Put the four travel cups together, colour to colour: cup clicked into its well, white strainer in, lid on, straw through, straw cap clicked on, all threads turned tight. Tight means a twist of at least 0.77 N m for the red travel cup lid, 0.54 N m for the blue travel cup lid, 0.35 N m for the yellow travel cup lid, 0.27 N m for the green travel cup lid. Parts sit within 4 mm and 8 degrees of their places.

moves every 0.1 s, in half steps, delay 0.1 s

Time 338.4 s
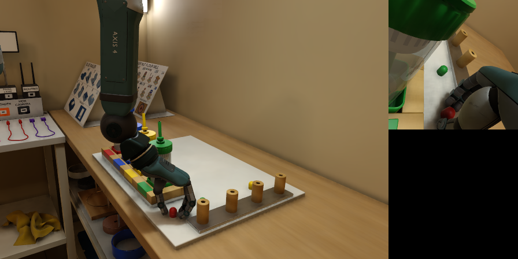C517 R489600407500600500600500496021t516529625i521564626m504565626e457459404

Rt500504500i500494500m500494500
Rt500505500i500493500m500494500
Rt499500500i500497500m500494500
Rm500494499
Rt500506498i499495498m501498498
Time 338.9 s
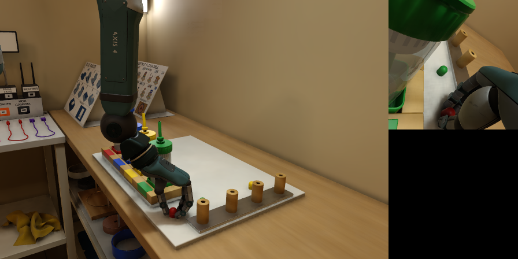C517 R489600407500600500600500496013t515530625i522558626m503557626e457459404

Rt501513496i499492497m501499498
R500496500t501516496i499491497m501498499
R500480500t501514496m500497499
R500460500m500496498
R500430500t502512496m500495497
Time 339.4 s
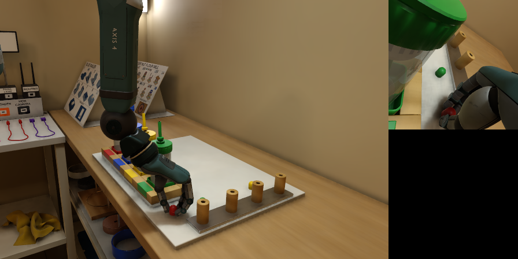C517 R489596407500600500600500496010t515533624i521557626m504558626e456455404

R500406500t502513496i499490496
R500392500t502514496m500495498
R500390500t502515495i499489496m500495498
R501390502t502517495i499489496m501494498
R499390504501498502500
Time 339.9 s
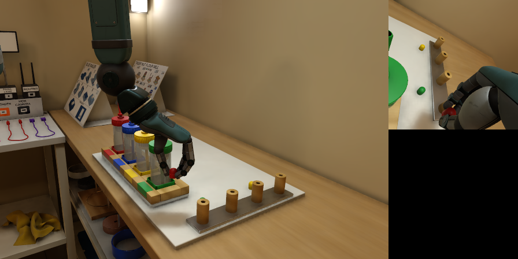C517 R489569407501600500600499496009t515533624i521557626m504558625e444430405

R498394520499494503500
R496402539500490500500
R491422566500484500500
R485444587500478500500
R480468602501474502500
